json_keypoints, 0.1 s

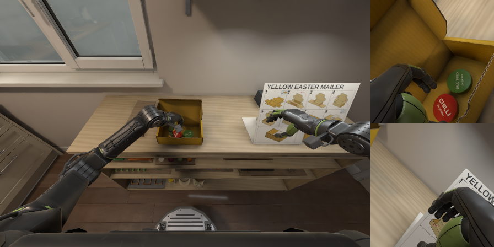R 419 -363 1019, 33 9 -94, 91 23 34, 50, tips 15 15 125, 21 80 125, 4 79 125, -13 80 121, -28 82 109. L 497 45 907, 5 -3 -100, -85 52 -5, 56, tips 15 -10 125, 24 -81 125, 7 -82 126, -10 -41 58, -22 -40 53. Base. Head 0 49. Camera 100 -2 1408, 66 0 -75, 0 -100 0
{"right": {"points": [380.1, -373.8, 1131.5, 387.6, -371.3, 1006.8, 451.2, -355.3, 1030.4], "thumb": [15.3, 14.7, 124.7], "index": [21.2, 79.7, 125.1], "middle": [4.2, 79.1, 124.8], "ring": [-12.8, 80.0, 121.5], "little": [-27.8, 82.2, 109.3]}, "left": {"points": [491.5, 48.0, 1027.1, 464.4, 64.5, 905.2, 529.5, 24.6, 909.3], "thumb": [15.4, -10.5, 124.6], "index": [24.0, -81.4, 125.2], "middle": [6.7, -82.5, 125.7], "ring": [-9.9, -41.0, 58.2], "little": [-21.9, -40.1, 53.3]}, "base": [0.0, 0.0, 0.000], "head": [-0.001, 0.848]}

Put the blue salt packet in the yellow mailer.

{"right": {"points": [380.2, -374.0, 1131.3, 387.9, -371.4, 1006.6, 451.4, -355.5, 1030.3], "thumb": [15.4, 15.1, 124.7], "middle": [4.2, 79.5, 124.8], "ring": [-12.3, 79.5, 122.1], "little": [-27.8, 82.6, 109.2]}, "left": {"points": [474.8, 51.3, 1056.4, 452.7, 65.1, 933.3, 516.9, 25.7, 940.6], "thumb": [15.4, -11.6, 124.7], "index": [23.8, -81.2, 125.3], "middle": [6.6, -82.1, 125.7], "ring": [-10.0, -41.0, 60.0], "little": [-20.9, -39.6, 57.4]}, "base": [-0.1, -0.1, 0.000]}
